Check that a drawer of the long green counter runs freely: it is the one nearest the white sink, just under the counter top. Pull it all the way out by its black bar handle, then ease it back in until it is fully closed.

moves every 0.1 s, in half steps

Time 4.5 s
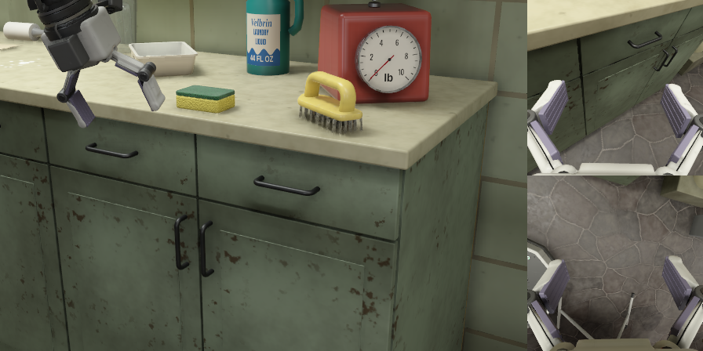C519 R450553468535591520591472470096e477451419 L352573575588534533539489408096e305476560

R498498498500500500490 L498498500
R508502500498498498500
R522508501497496493483
R550518505497492487500
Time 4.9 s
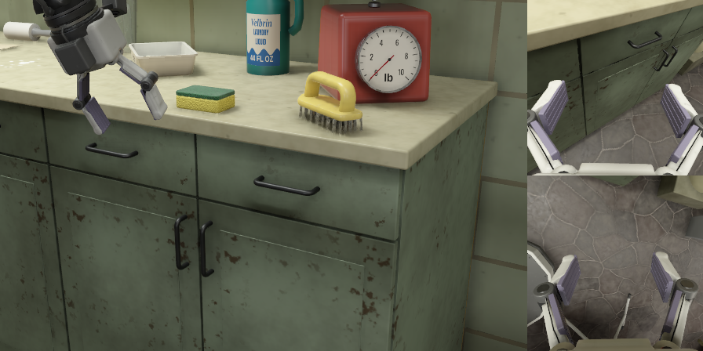C519 R453554468537591520591469472075e477451420 L352572575588534533539489408096e305476560

R575530511495488478490
R597538516494484474500
R603538523492478472490
R604536529490474471500
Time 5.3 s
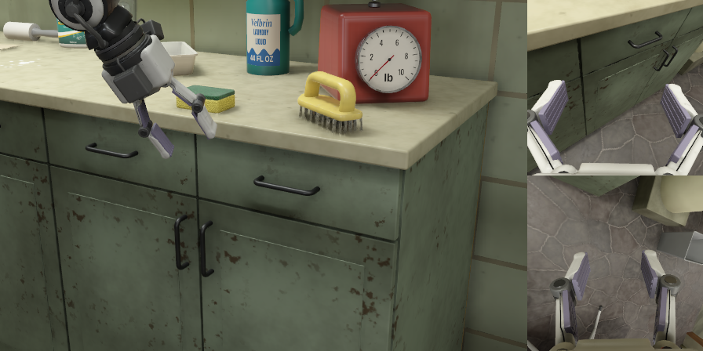C519 R470561471548585521587455482056e477449431 L352573575588534533539489408096e305476560

R597534532490472473490
R588532538489470475500
R580532545491468477490
R571532551491464477500
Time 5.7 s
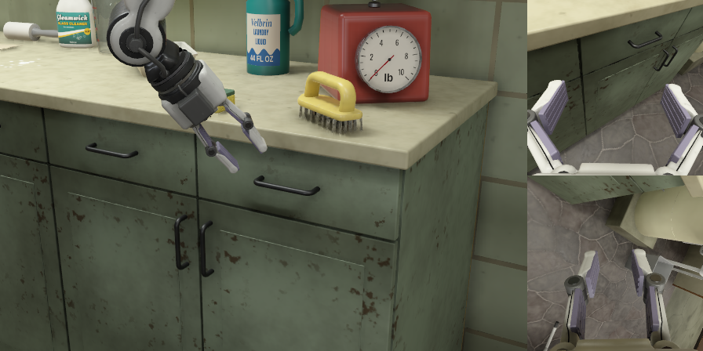C519 R490569480558577527579439505036e475451448 L352573575588534533539489408096e305475560

R562532555490464479490
R553532557490464481500
R542532561489464483500
R531534564489462485500
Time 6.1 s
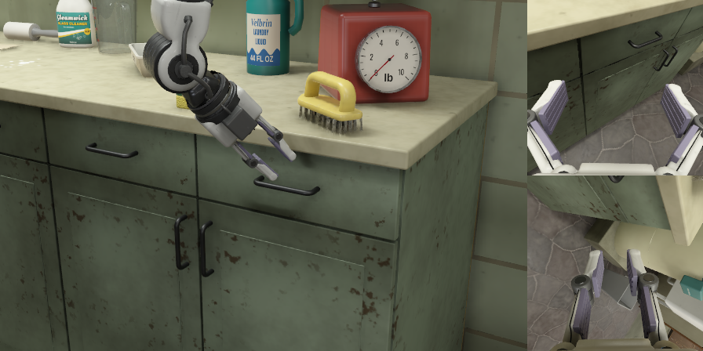C519 R500576491559572536567431528026e471458463 L352573575588534533539489408096e305475560

R522536568490462488500
R511540570490462490500
R502542572490462490500
R492544574490462490500
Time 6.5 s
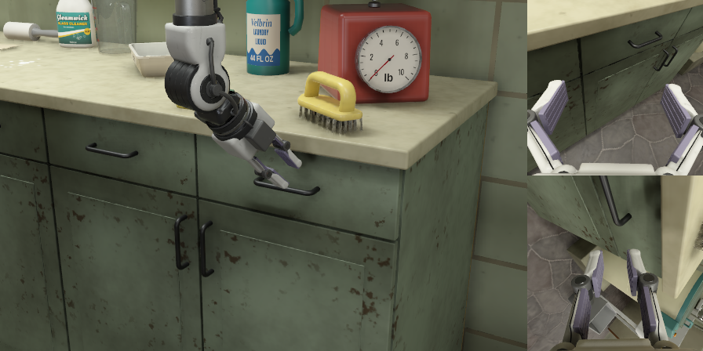C519 R503585506554571546551429549026e465467475 L352573575588534533539489408096e305475560

R484546572490462492500
R478540561491468494500
R480528543493476494500
R486514526497486497500
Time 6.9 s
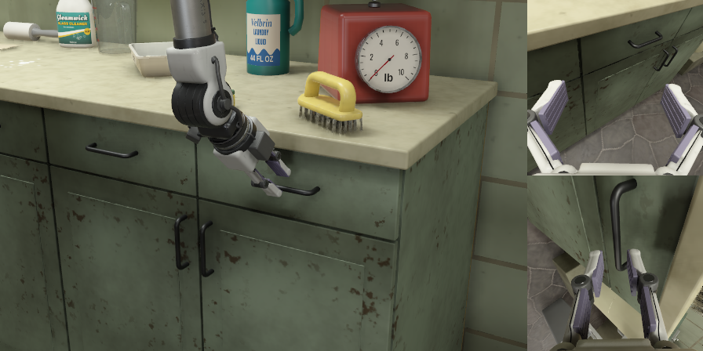C519 R500593517548571551537431561026e459476483 L352573575588534533539489408096e305475560

hold
R496500501
hold
hold
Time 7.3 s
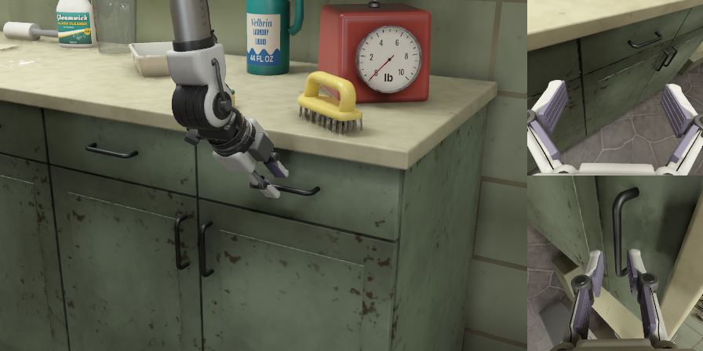C519 R500593518547571552537431562026e458477483 L352572575588534533539489408096e305475560

hold
hold
R497494497
hold
hold
R498496500
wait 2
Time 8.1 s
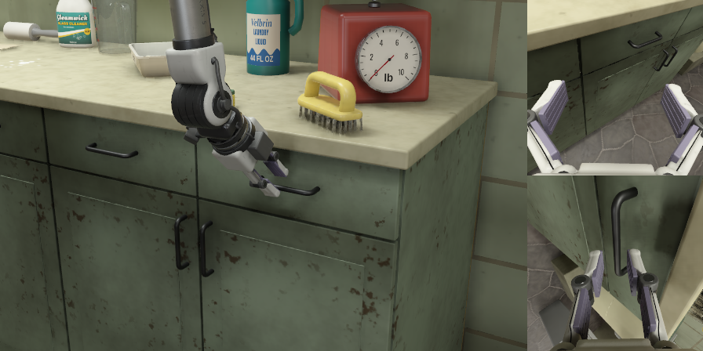C519 R499593518547571552537431562026e458477483 L352573575588534533539489408096e305475560

R501504506
R503514515
R507522522
R511524523500500498490
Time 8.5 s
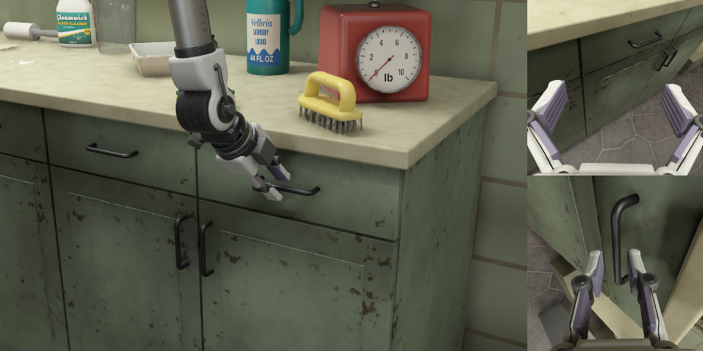C519 R501596521547571552537431562025e456480485 L352573575588534533539489408096e305475560

R511522517
R508514512
R503506505
hold
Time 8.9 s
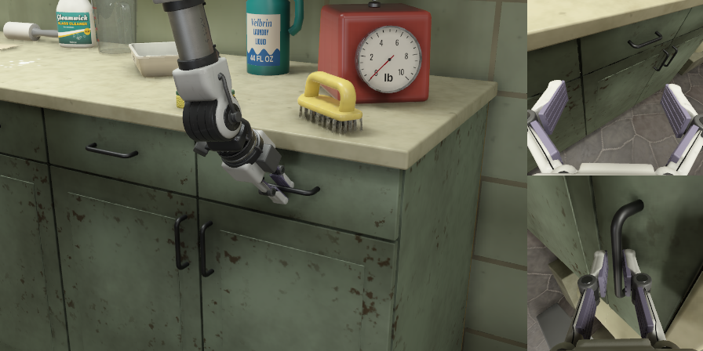C519 R503600523547571552536431562016e454485486 L352573575588534533539489408096e305475560

hold
R498496500500500500484
hold
hold
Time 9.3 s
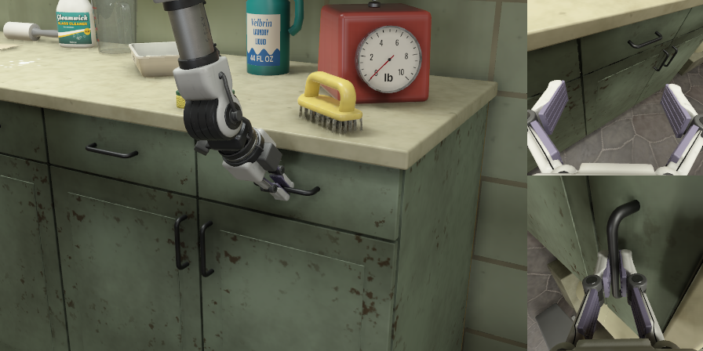C519 R503599524547571552536430562008e454485486 L352573575588534533539489408096e305475560

hold
R495500493
R491500486
R483500474
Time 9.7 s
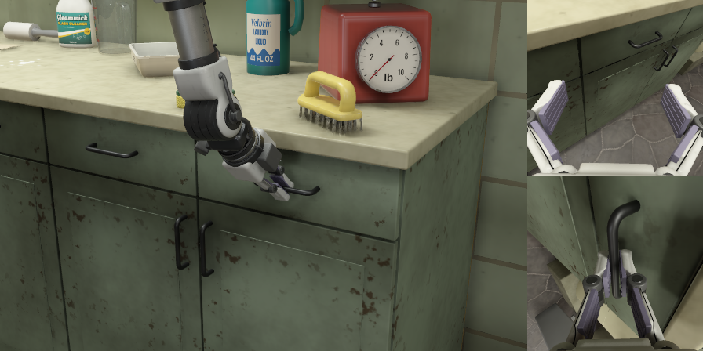C519 R503599523547571552536430562008e454485486 L352573575588534533539489408096e305476560

R468500450
R452500422
R445500408 L495496495
R444502403
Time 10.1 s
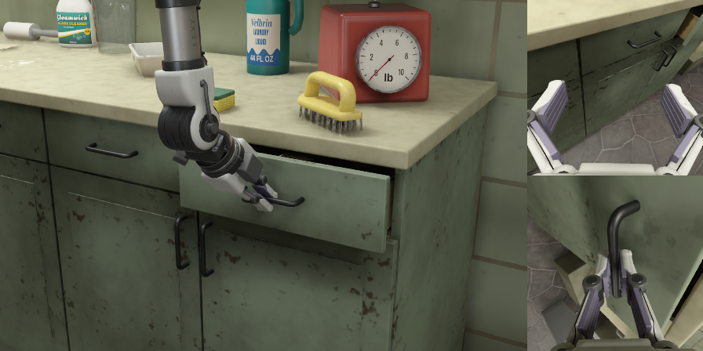C519 R494599509548570553536430562008e457483483 L352572574588534533538489408096e305475560

R439502396
R438502394
R436502391 L498498498
R436502391
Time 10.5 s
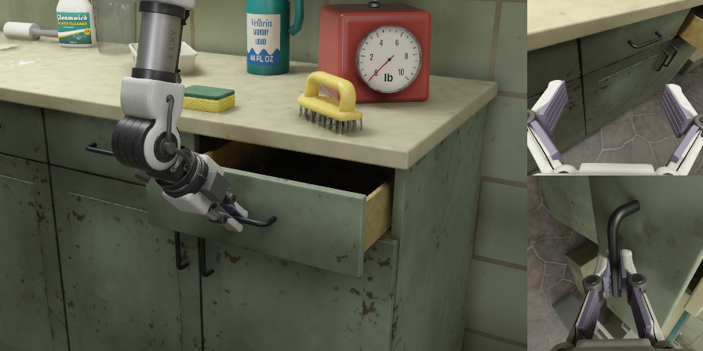C519 R484599492548570553535430561008e461483476 L352573575588534533539489408096e305476560

R436502391
R436502391
R441502399
R443502405
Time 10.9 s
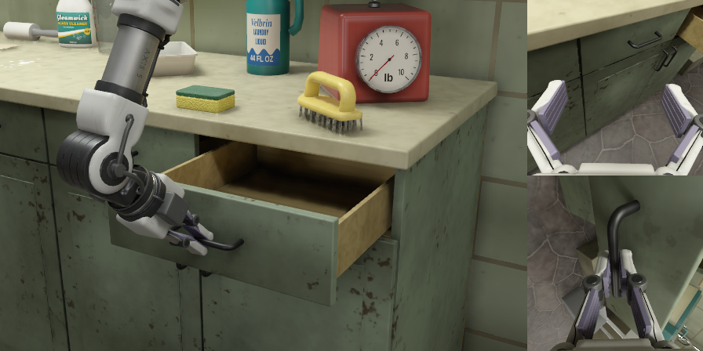C519 R471599470548570553535430561008e463489469 L352573575588534533539489408096e305475560

R452502420
R461502434
R472502451
R478502460
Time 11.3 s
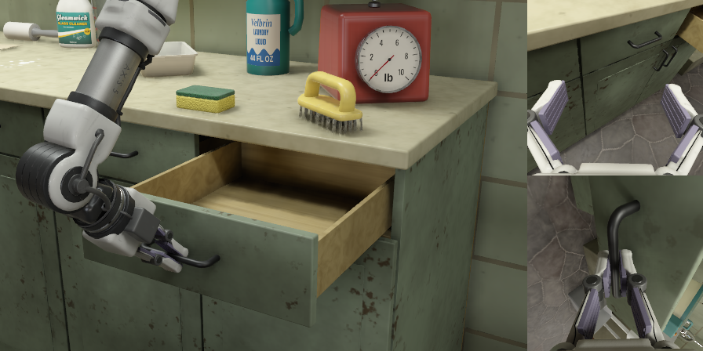C519 R464599459548570553536430562008e463495465 L352573575588534533539489408096e305476560

R483502467
R484502472
R487502475
R489502477
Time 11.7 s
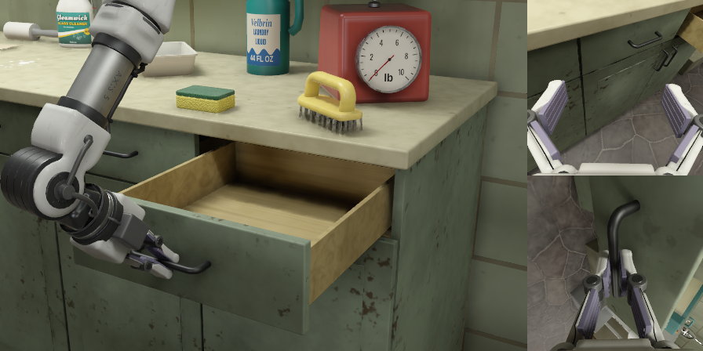C519 R462599455547570553536430561008e463497463 L352573575588534533539489408096e305476560

R490502481
hold
L497496497
R489502483
hold
R492502488
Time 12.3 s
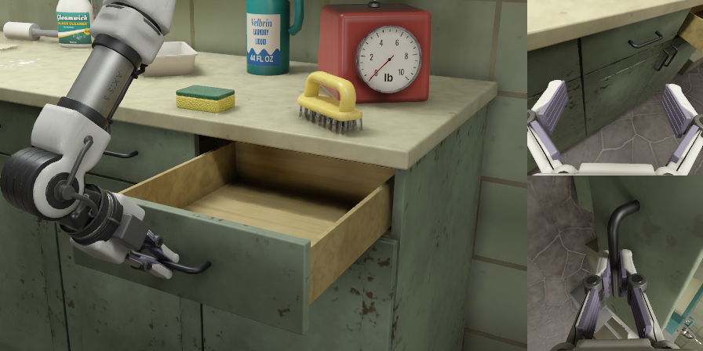C519 R462599455548570553535429561008e463498463 L352573575588534533539489408096e305475560

R499502496
R509502514 L498498498
R526502541
R544502571 L500500498
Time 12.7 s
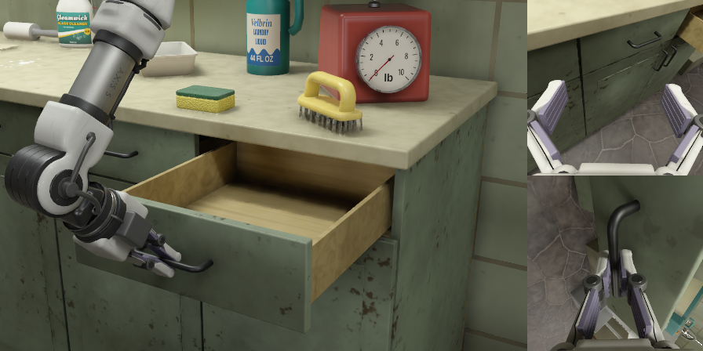C519 R464599457547571552536430562008e463495464 L352572574588534533538489408096e305476560

R554502590
R558502599
R560502599
R559502595
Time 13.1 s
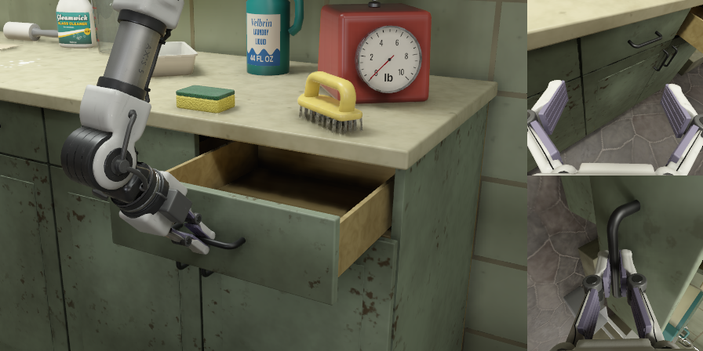C519 R474599476547572552536431562008e463487470 L352573575588534533539489408096e305476560

R557500593
R557500595
R556500597
R556500597 L500498500
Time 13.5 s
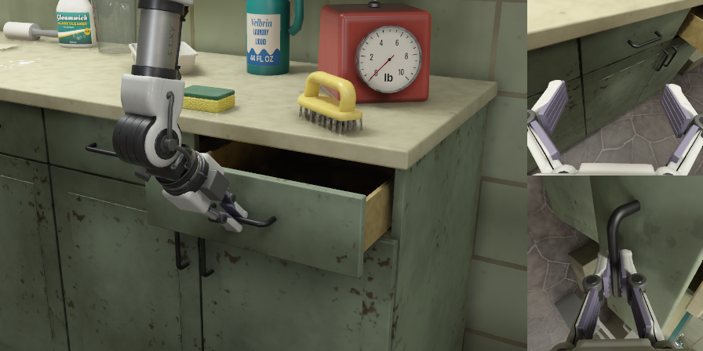C519 R485599494547572551537431563008e461482477 L352573574588534533539489408096e305476560

R555500594
R552500589
R546500578
R537500564
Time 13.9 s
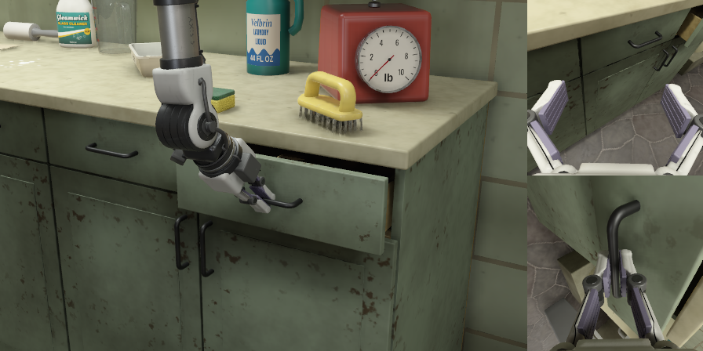C519 R496599512547572552537431563008e457483483 L352573575588534533539489408096e305476560

R529500552
R522500540
R516500530
R511500523
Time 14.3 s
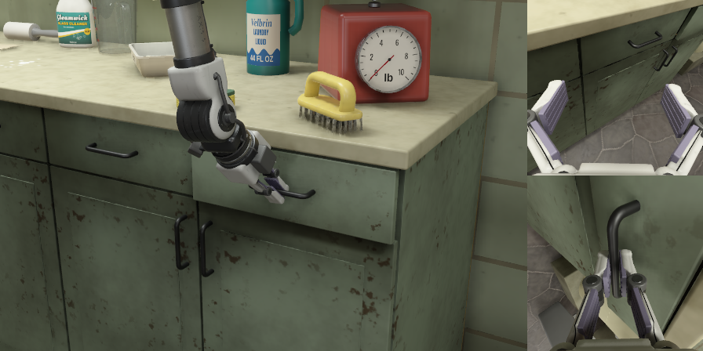C519 R501599520547572552536431562008e455484485 L352572575588534533539489408096e305475560

R510500519
R510500519
R510500519
R513498523
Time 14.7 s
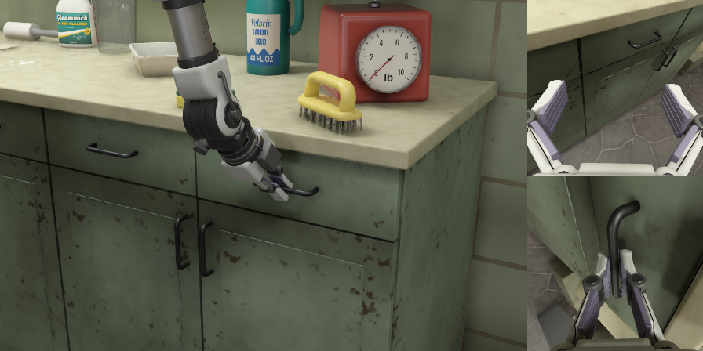C519 R502599523547572552537431563008e454485486 L352572574588534533539489408096e305475560

R518498531
R520498531 L502502500
R518498531
R513498523 L502502502
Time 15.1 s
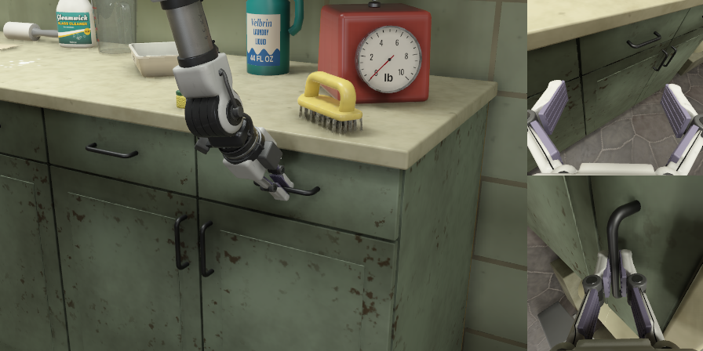C519 R503599524546573551537432563008e453486486 L351572574588534533538489408096e305476560

R506498511
R501498504504500499511
R501498504504500499500
R498498498
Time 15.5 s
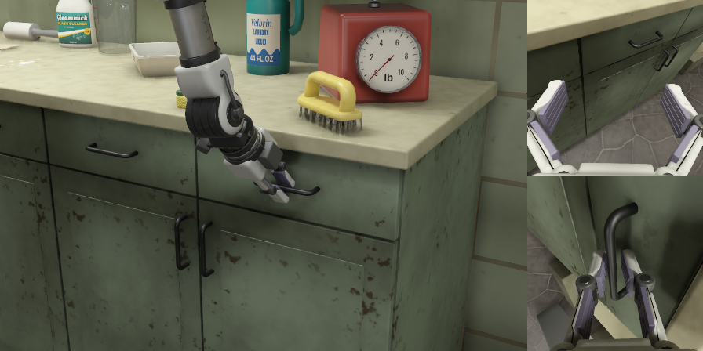C519 R503599525547572551537431563018e454485486 L352573575588534533539489409096e305476560

hold
R495494493 L498498498
R489486485 L498498498
R479472473
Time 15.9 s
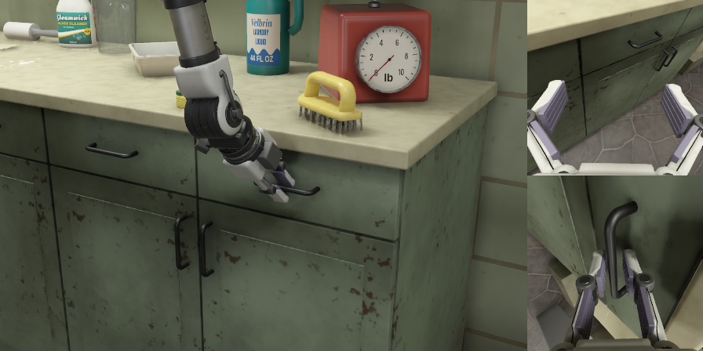C519 R503599524547571552537431562019e454484486 L352573575588534533539489408096e305475560

R466454460
R455444447500500500540
R443440432500500500540
R441450423500500500540
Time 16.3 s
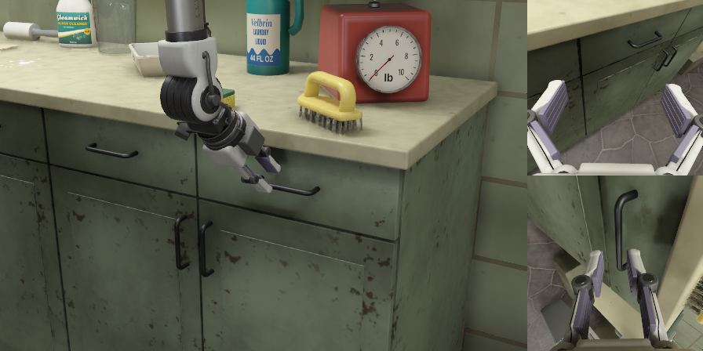C519 R496590516547571552537431562025e460472482 L352573575588534533538489408096e305476560

R444460422502500500540
R454476432502500500537
R468484452
R482492471
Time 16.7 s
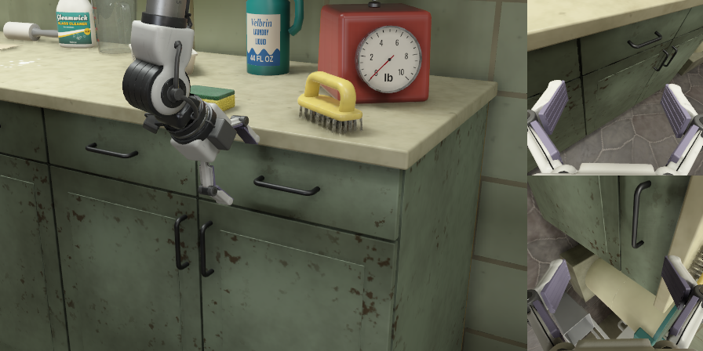C519 R486583501547571552537430561096e466466474 L352572575588534533539489408096e305476560

R490496488
hold
hold
hold
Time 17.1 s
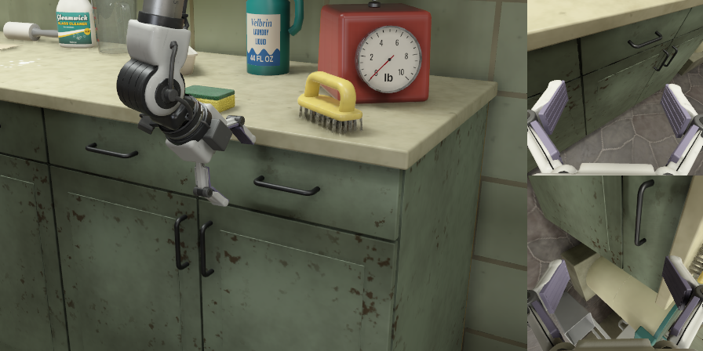C519 R485583499547571552537430562096e466466473 L352573575588534533539489408096e305476560

hold
hold
hold
hold
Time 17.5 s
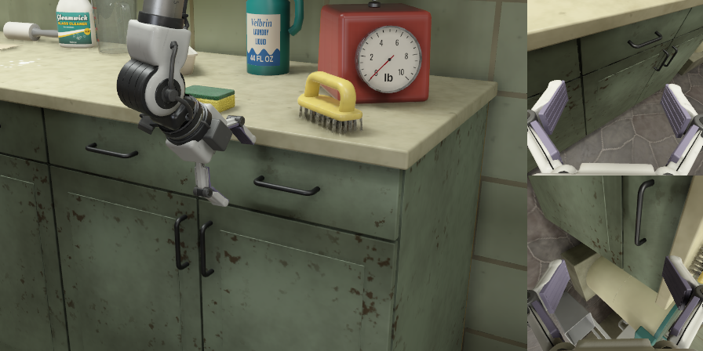C519 R485583499547571552537430562096e466466473 L352573575588534533539489408096e305476560

hold
hold
hold
hold
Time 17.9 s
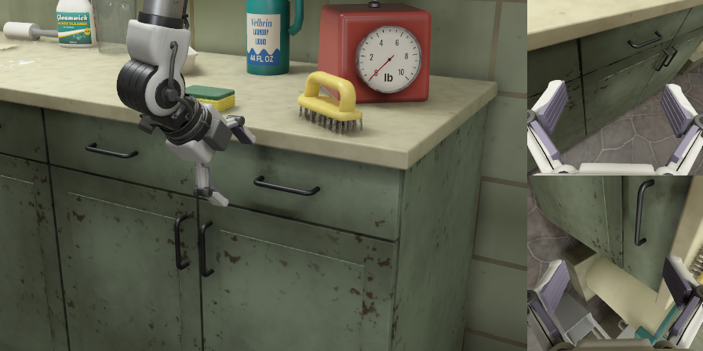C519 R485583499547571552537430562096e466466473 L352573575588534533539489408096e305476560

done
